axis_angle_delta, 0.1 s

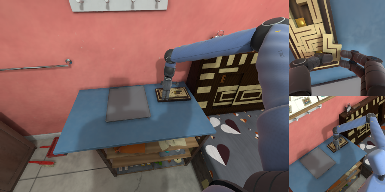R 799 -348 54, -1 1 -100, -92 39 1, 17, tips 0 -22 159, 15 18 160, -15 17 160. Base. Camera 138 -25 728, 72 -16 -68, -22 -98 0

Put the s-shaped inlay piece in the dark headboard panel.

position: 1.6 -5.2 0.0; rotation: -0.05 -0.06 1.00 6.3; gripper: 0.3; thumb: 0.0 0.5 -0.3; index: 0.0 -0.3 -0.1; middle: 0.0 -0.5 -0.2
base: 0.0 0.0 0.0
